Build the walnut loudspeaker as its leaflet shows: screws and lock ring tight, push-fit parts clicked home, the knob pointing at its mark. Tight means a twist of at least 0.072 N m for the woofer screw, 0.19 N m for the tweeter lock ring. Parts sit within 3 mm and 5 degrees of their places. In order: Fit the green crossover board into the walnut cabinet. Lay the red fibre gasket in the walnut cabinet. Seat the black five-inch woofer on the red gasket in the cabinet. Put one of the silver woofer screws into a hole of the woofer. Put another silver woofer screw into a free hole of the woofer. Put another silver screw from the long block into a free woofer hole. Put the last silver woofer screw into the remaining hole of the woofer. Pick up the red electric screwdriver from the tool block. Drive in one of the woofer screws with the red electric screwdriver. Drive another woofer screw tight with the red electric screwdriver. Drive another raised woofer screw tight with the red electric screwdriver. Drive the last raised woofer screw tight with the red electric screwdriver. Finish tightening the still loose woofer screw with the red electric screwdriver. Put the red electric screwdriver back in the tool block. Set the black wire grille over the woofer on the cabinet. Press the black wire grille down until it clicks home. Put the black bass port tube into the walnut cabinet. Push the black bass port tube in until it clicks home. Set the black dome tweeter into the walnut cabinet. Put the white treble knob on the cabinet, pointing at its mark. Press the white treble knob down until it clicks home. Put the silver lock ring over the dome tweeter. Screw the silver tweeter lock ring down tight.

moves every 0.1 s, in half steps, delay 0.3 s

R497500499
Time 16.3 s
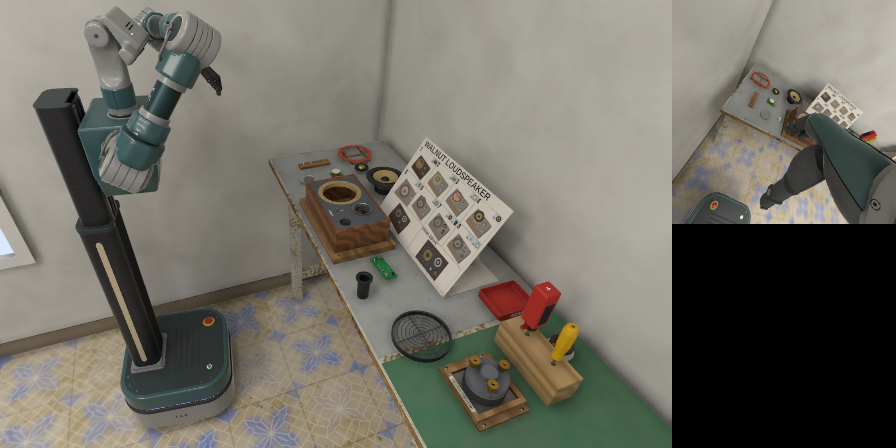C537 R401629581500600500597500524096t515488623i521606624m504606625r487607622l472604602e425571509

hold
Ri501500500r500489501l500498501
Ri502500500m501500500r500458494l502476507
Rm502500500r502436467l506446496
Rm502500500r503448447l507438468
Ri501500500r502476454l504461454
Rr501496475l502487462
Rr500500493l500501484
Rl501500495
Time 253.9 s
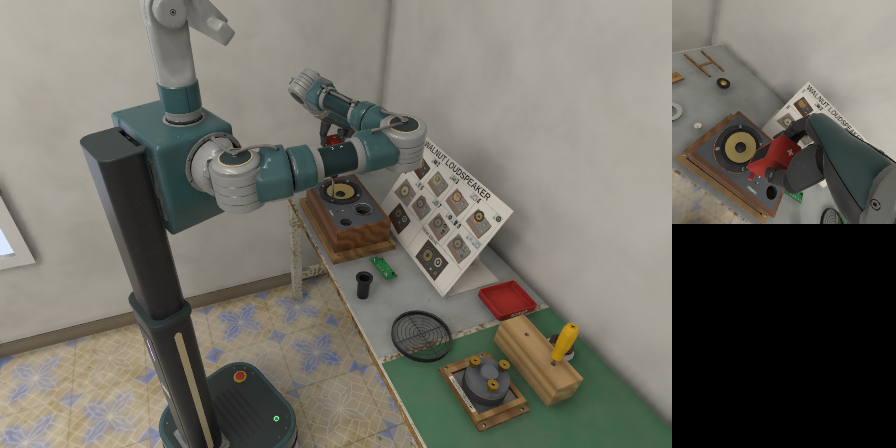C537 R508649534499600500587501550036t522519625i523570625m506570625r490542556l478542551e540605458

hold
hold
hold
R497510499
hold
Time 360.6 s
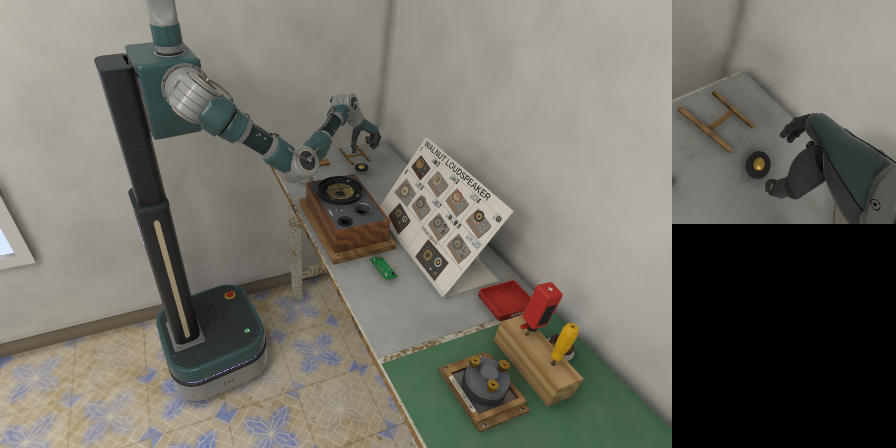C537 R535697622500600500586500552068t515505624i524588626m507588626r490541566l479539560e479666536

R498500501
hold
hold
hold
hold
hold
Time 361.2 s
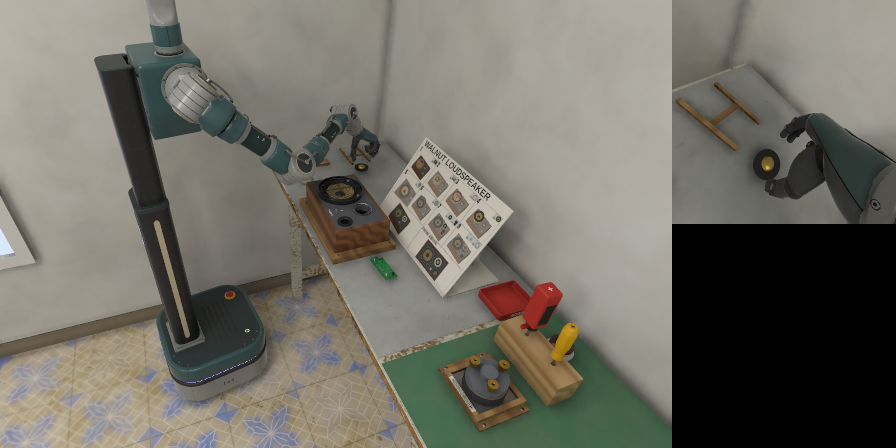C537 R535704623500600500586500552068t515505624i524588626m507588626r490541566l479539560e477668536

hold
R496514499
R493530498
R492540496
R492538496
R493536498
R496530499
R498518501
hold
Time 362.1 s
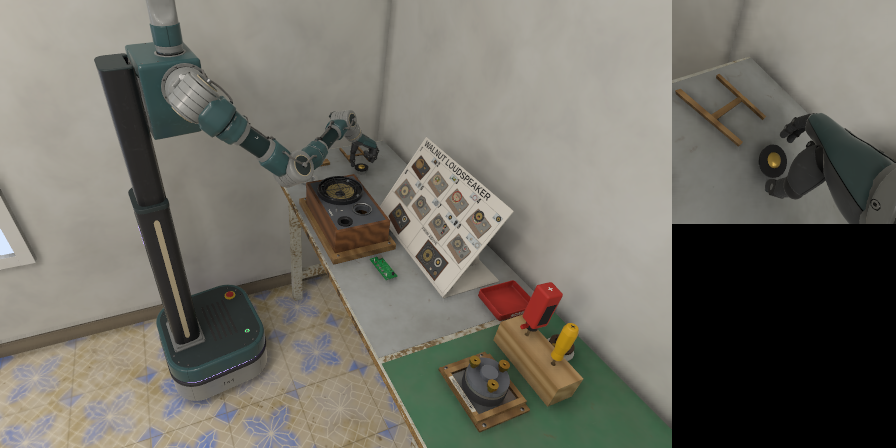C537 R535711622500600500586500552068t515505624i524588626m507588626r490541566l479539560e475670536

hold
R496498499
hold
hold
Rt500506500i500496500m500495500
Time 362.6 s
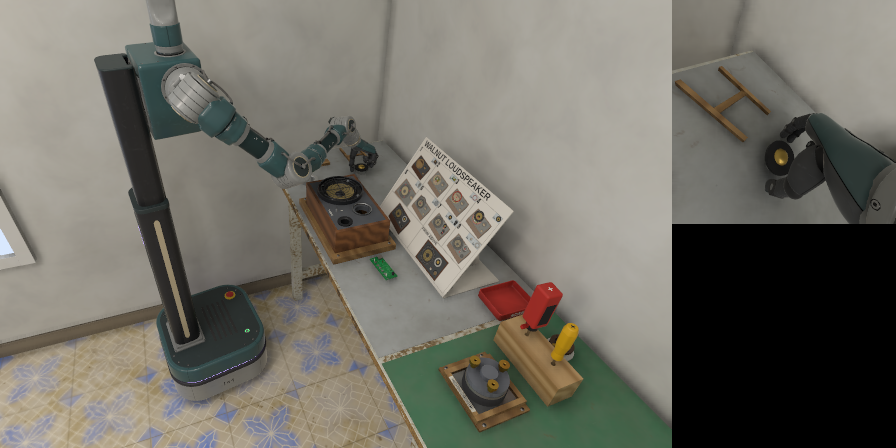C537 R534716622500600500586500552068t515505624i524588626m507588626r490541566l479539560e474671536

hold
Rm500495500
Rt500505500i500496500m500495500
Rt500504500i500496500m500495500
Rt500504500i500496500m500495500
Rt500504500i500495500m500499500
